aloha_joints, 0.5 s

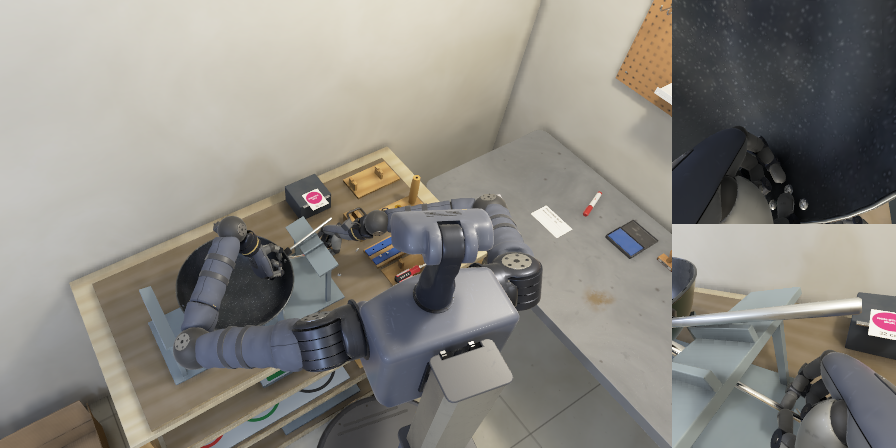R joints 66 25 -95 92 53 -28 75, 512 86 92, -26 58 -77, 94 33 -7, 0, tips 17 41 105, 19 55 107, 7 45 63, -11 43 56, -22 42 51. L joints 40 53 -40 102 94 -94 161, 474 208 169, 21 -83 -52, 57 -32 75, 4, tips 17 -33 106, 18 -61 107, 6 -43 74, -10 -40 66, -22 -39 59. Torso joints 728. Base. Camera -417 386 1478, 58 -22 -78, -33 -94 2
[0.704, 0.931, -0.691, 1.785, 1.635, -1.636, 2.817, 0.04, 0.017, -0.033, 0.106, 0.018, -0.061, 0.107, 0.006, -0.043, 0.074, -0.010, -0.040, 0.066, -0.022, -0.039, 0.059, 1.152, 0.445, -1.658, 1.608, 0.925, -0.493, 1.318, 0.00, 0.017, 0.041, 0.105, 0.019, 0.055, 0.107, 0.007, 0.045, 0.063, -0.011, 0.043, 0.056, -0.022, 0.042, 0.051, 0.728, 0.000, 0.000, 0.000]

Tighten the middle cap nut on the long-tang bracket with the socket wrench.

[0.704, 0.932, -0.691, 1.786, 1.634, -1.635, 2.817, 0.04, 0.017, -0.033, 0.106, 0.017, -0.060, 0.108, 0.006, -0.044, 0.074, -0.010, -0.040, 0.065, -0.021, -0.039, 0.060, 0.626, 0.434, -1.246, 1.750, -0.132, -0.582, 1.673, 0.00, 0.022, 0.063, 0.090, 0.028, 0.026, 0.073, 0.007, 0.045, 0.063, -0.010, 0.043, 0.056, -0.022, 0.042, 0.051, 0.728, 0.000, 0.000, 0.000]
